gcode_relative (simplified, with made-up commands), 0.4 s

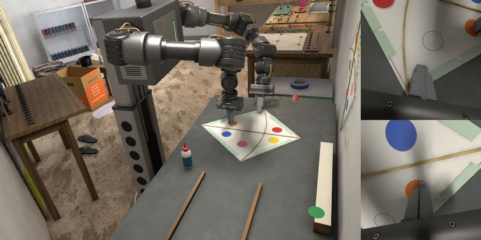R 374 25 14, -1 0 -100, -100 8 1, 0. L 487 142 16, -4 -58 -81, -100 6 0, 0. Base. Camera 651 -1077 713, -38 78 -50, 92 36 -14

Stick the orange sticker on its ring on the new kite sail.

T1 G91 G1 X0.2 Y0.0 Z-1.0 A-0.3 B0.0 C0.1 S22.3
